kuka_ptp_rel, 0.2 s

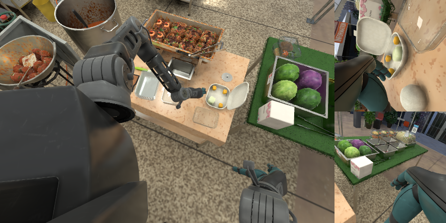R joints 51 27 -63 126 26 -95 84, 451 14 400, 4 28 -96, 100 -6 3, 96, tips 15 -12 123, 21 106 124, 4 106 125, -13 107 122. L joints 7 71 -63 104 157 55 -115, 390 490 90, 14 66 -74, -98 20 -1, 87, tips 15 5 124, 21 -98 125, 4 -98 125, -13 -98 122. Torso joints 452. Base. Camera 165 56 890, 3 36 -93, 100 -9 0

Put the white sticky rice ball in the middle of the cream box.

L: PTP_REL {A1 -0.13, A2 -1.47, A3 -0.17, A4 -2.85, A5 -1.29, A6 -1.37, A7 0.93}
L: GRIP(87.5)
